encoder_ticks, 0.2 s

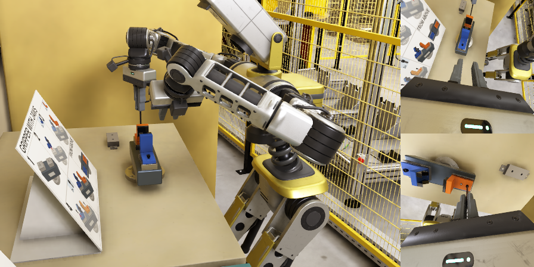R joints 110 37 -86 107 -70 100 -133, 389 -124 189, 0 0 -100, 42 -91 0, 4. L joints 115 71 -87 104 -40 84 -47, 377 210 272, 0 -70 -71, -100 0 0, 22. Torso joints 359. Base. Camera 607 1196 611, -28 -89 -36, -96 29 3
3294,2472,1073,3262,1251,3191,534,4,3353,2857,1059,3236,1589,3003,1508,22,359,0,0,2048

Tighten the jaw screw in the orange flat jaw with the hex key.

3277,2471,1089,3264,1241,3201,408,0,3353,2857,1059,3236,1589,3003,1508,22,359,0,0,2048
